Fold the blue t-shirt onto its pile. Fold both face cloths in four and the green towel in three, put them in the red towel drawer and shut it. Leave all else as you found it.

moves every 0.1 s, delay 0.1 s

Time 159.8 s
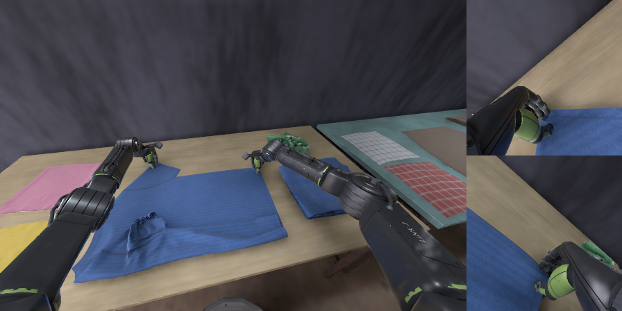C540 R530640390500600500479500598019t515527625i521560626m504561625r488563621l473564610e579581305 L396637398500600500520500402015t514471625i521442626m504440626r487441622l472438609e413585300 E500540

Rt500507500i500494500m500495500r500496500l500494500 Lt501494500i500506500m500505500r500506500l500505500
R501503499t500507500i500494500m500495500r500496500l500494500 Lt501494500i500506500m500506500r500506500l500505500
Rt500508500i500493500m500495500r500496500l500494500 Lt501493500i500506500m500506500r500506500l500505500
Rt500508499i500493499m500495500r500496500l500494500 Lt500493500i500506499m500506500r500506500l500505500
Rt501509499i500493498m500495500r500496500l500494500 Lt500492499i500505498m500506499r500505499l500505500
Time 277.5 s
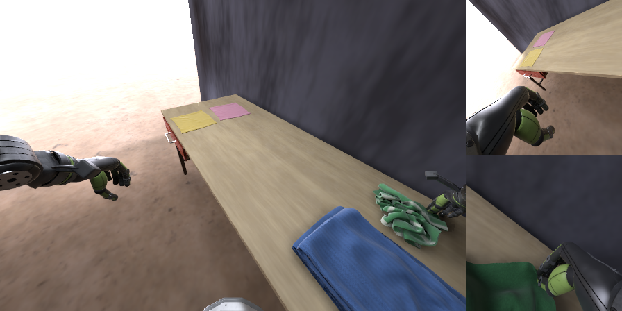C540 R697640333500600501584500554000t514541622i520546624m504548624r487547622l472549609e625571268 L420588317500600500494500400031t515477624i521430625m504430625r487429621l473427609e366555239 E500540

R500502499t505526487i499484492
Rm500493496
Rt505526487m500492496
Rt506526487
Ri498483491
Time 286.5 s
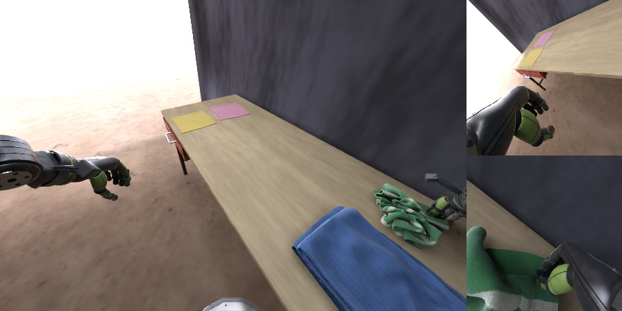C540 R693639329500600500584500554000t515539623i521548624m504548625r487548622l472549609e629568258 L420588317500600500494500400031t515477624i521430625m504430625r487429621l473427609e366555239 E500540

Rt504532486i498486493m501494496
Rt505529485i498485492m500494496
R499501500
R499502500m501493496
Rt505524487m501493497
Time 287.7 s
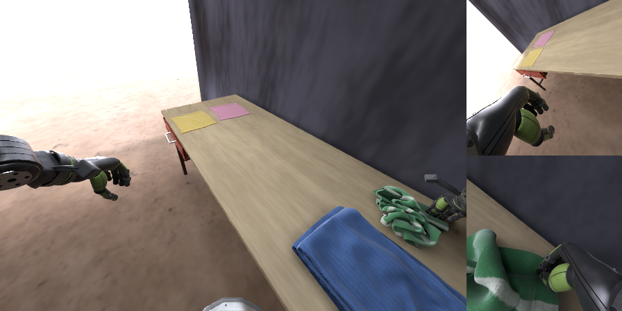C540 R694640329500600500584500554000t514546621i523547624m503548624r487547621l472549609e629568258 L420588317500600500494500400031t515477624i521430625m504430625r487429621l473427609e366555239 E500540

hold
Rt505524488
R499503500t506524487i497484492m502493496
hold
Rt506524487m501492496
R500502500
hold
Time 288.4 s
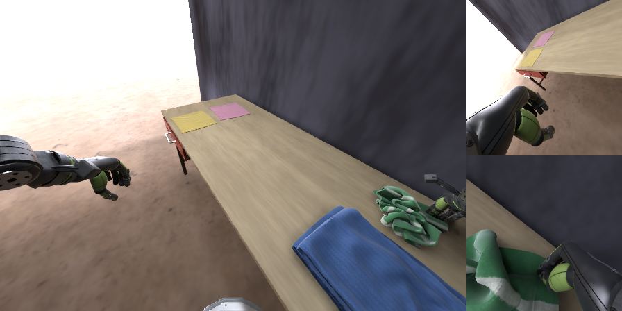C540 R693640329500600501584500554000t513547621i521548625m504548624r487547621l472549609e630568259 L420588317500600500494500400031t515477624i521430625m504430625r487429621l473427609e366555239 E500540

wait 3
Rt506524487
hold
hold
R500498499
R499496499
R499492499
R499487499
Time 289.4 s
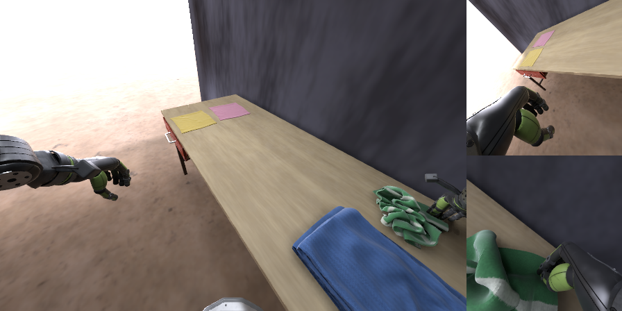C540 R693639329500600500584500554000t513547621i521548625m503548625r487547621l472549609e630567257 L420588317500600500494500400031t515477624i521430625m504430625r487429621l473427609e366555239 E500540

R499484498
R498485499
R498488499
R498491499i498484492m501493496r500504500l500502500
Rt504517491i499489494m501496497l500504500
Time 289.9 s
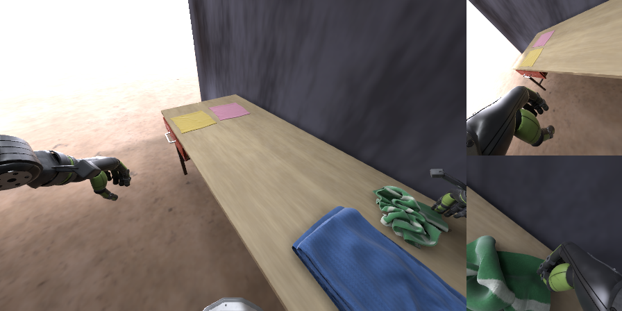C540 R693632329500600500584500554000t513547621i521548625m503548625r487548621l472549609e631564254 L420588317500600500494500400031t515477624i521430625m504430625r487429621l473427609e366555239 E500540

Rt503508496i500494498m501498499
Rt501500499i500499500m500500501
Rt500494501i499502501m500501501
Rt500495501m499502501
R500498500500502500500t500489502i501508502m499509502r499508501l499507501
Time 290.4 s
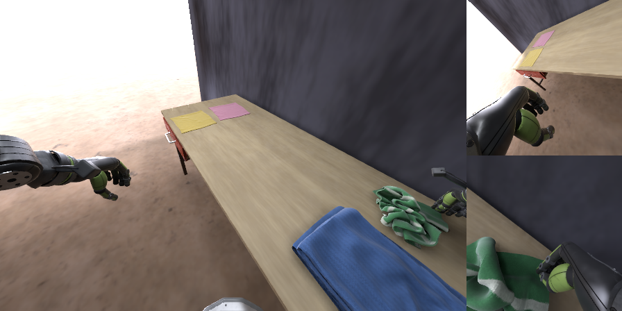C540 R692632329500600500584500554000t513544621i523549625m503549625r487551621l472553609e631564254 L420588317500600500494500400031t515477624i521430625m504430625r487429621l473427609e366555239 E500540

R500497500500505500500t500476502i501522503m498523502r500518502l498517502
R499497501501507500500t500469501i500528501m499530500r500529501l499528500
R499498501501509500500t501476500m501524499r501521499l501523499
R499497501501512500500t501487500i498517497l502514498
R499496501501513500500m502504499r500506499l502506499
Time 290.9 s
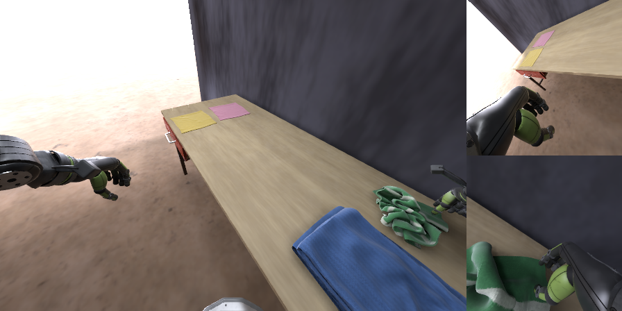C540 R693631329500600501591500540055t514511623i523579627m503583626r488579622l472583610e630565256 L420588317500600500494500400031t515477624i521430625m504430625r487429621l473427609e366555239 E500540

R499496502501514500500i499505499
R500497502502514500500
R500497502502514500500t501501501i499499500
R500498501501514501500i499499500
R499499501501514500500i500499499
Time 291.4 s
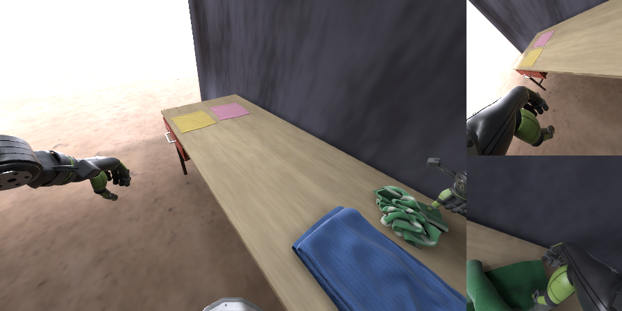C540 R693631331499600504599500515058t515510624i521583626m504583626r487583622l473585610e628566261 L420588317500600500494500400031t515477624i521430625m504430625r487429621l473427609e366555239 E500540

R499500501502514500500i500500499
R499500502502514500500
R500500502501514500500
R500501502501514499500
R500501502502513499500
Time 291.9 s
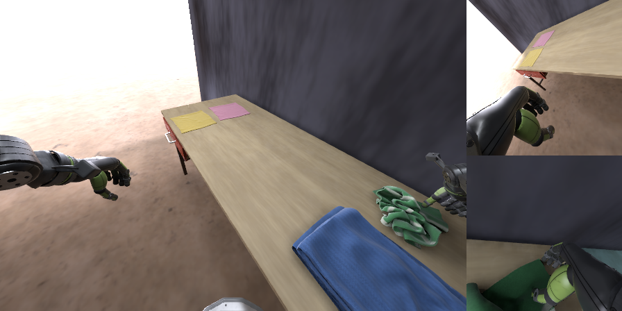C540 R693631332501600507600500490058t515510625i521583625m504583626r487583622l473585610e624568269 L420588317500600500494500400031t515477624i521430625m504430625r487429621l473427609e366555239 E500540

R500501501502512500500
R500500501501510500500
R499500501501508499500
R499499500500506499500
R500499499500503500500
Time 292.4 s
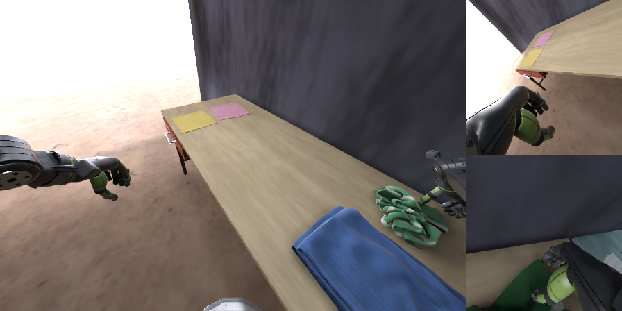C540 R693633333503600509596500471058t515510625i521583625m504583626r487583622l473585610e620570277 L420588317500600500494500400031t515477624i521430625m504430625r487429621l473427609e366555239 E500540

hold
hold
hold
R499500499
R499502500
R499505501
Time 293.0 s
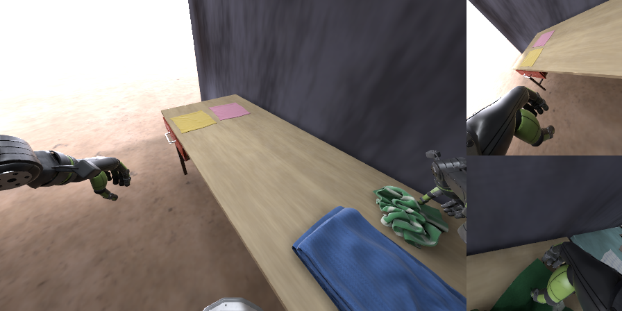C540 R693634333503600509595500470058t515510625i521583625m504583626r487583622l473585610e619570278 L420588317500600500494500400031t515477624i521430625m504430625r487429621l473427609e366555239 E500540

R499506501
R499507501
R499507501501500499500
R499505500
R500502499
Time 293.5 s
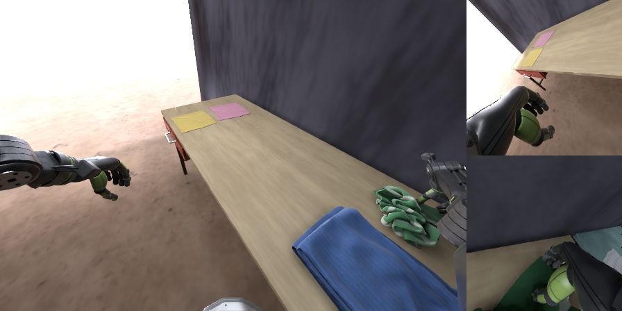C540 R693638334503599510595500470058t515510625i521583625m504583626r487583622l473585610e615573282 L420588317500600500494500400031t515477624i521430625m504430625r487429621l473427609e366555238 E500540

R499500500
hold
hold
R500499499
R500500499
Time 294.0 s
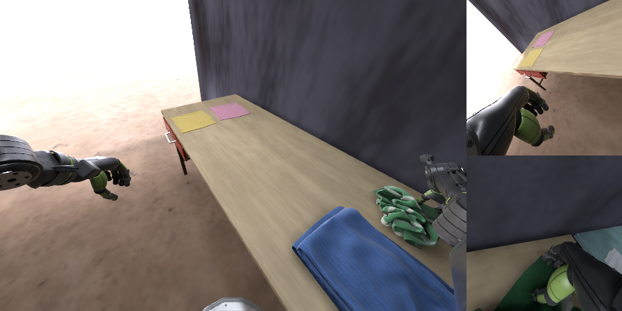C540 R693638334504599510595500470058t515510625i521583625m504583626r487583622l473585610e614574283 L420588317500600500494500400031t515477624i521430625m504430625r487429621l473427609e366555239 E500540

R499501500
R499502499
hold
R499500499
Rm500499500
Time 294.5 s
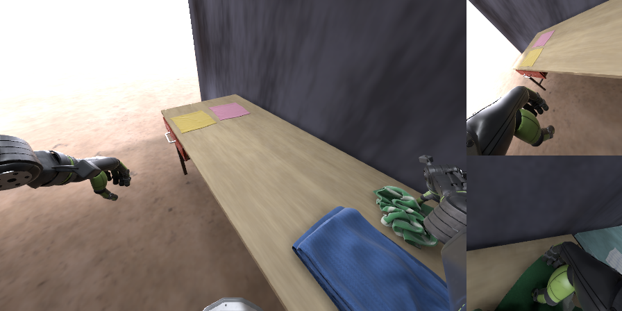C540 R693639334504599510595499470058t515511625i521583625m504584626r487583622l473585610e612574285 L420588317500600500494500400031t515477624i521430625m504430625r487429621l473427609e366555239 E500540

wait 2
R499500499t500504500i500495501m500495500r500495500l500496500
Ri500495500
R499501499t500504500i500495500m500495500r500495500
R499502499t500504500i500495500m500495500r500495500l500497500
Rt500504500i500495500m500495500r500495500l500497500
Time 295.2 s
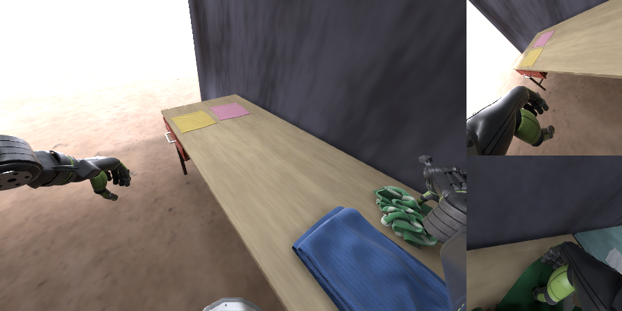C540 R693640334504599510595499470049t515514625i521577625m504578625r487577622l473581610e612575285 L420588317500600500494500400031t515477624i521430625m504430625r487429621l473427609e366555239 E500540

Ri500495500m500495500r500495500l500497500
R499502499t499505500i500495500m500495500r500495500l500497500
Rt499505500i500495500m500495500r500495500l500497500
R500503499t500505500i500495500m500495500r500495500l500497500
Rt500506500i500494500m500496501r500494500l500496500
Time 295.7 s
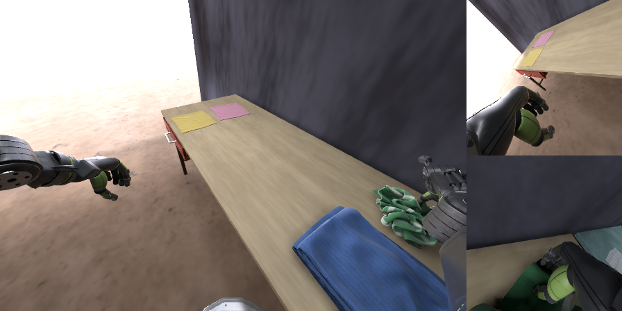C540 R693640334504599510595499470038t515518625i521570626m504572625r487570622l473576610e612575285 L420588317500600500494500400031t515477624i521430625m504430625r487429621l473427609e366555239 E500540

Rt500507500i500494500m500496501r500494500
Ri500494500m500496501r500494500l500496500
R500503499t499507499i500494500m500495500r500494500l500496500
Rt499507499i500494500m500495500r500494500l500496500
Rt499507499i500494499m500495500r500494500l500495500
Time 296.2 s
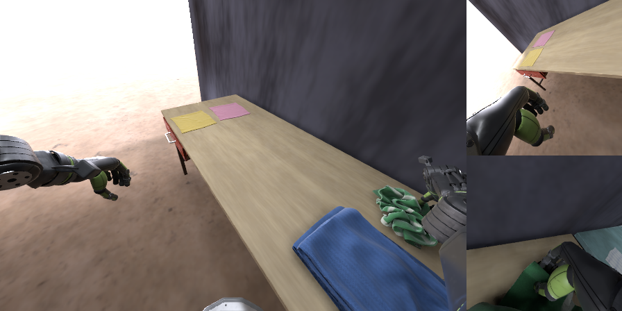C540 R693640334504599510595499470021t515526625i521561626m504564625r487561622l472570610e612575286 L420588317500600500494500400031t515477624i521430625m504430625r487429621l473427609e366555239 E500540

Rt500505500i500493500m500496501r500494499l500495500
Rt500505500i500494500m500496501r500494499l500494500
Rt500505500i500494500m500496501r500494500l500494500
Rt500506500i500493499m500495500r500495500l500494500
Rt500506500i500493499m500495500r500495500l500494500
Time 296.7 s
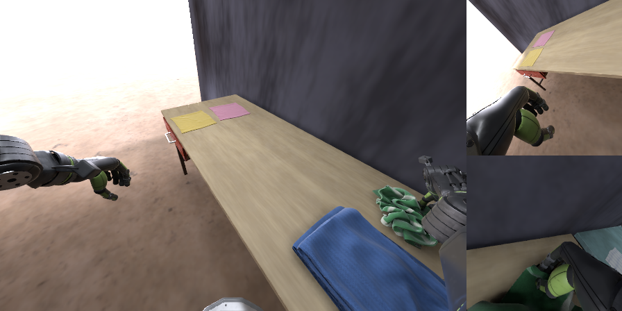C540 R693640334504599510595499470009t515531625i521553626m504557625r487553622l472561610e612575286 L420588317500600500494500400031t515477624i521430625m504430625r487429621l473427609e366555239 E500540

Rt500507499i500494498m500495500r500495500l500494500
Rt500503499m500495500l500494500
Ri500499500m500495500l500494500
Rm500495500l501494499
R499502500t500509498i499496499m500499500
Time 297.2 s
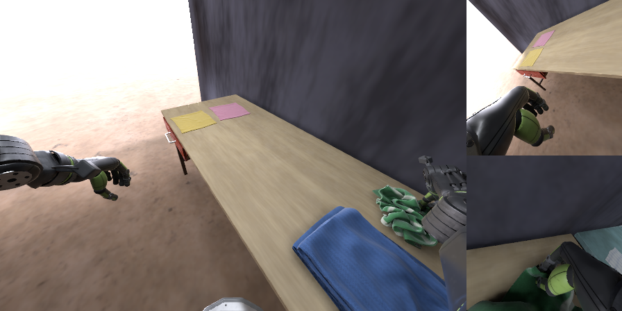C540 R693640334504599510595499470003t516532625i522551626m504549625r487547622l472551610e612575286 L420588317500600500494500400031t515477624i521430625m504430625r487429621l473427609e366555239 E500540

Rt501523493i498489496m500497498
R499503500t503534486i498483492m500494496
Rt504537483i498481491m501492495
Rt504537483i498480491
hold
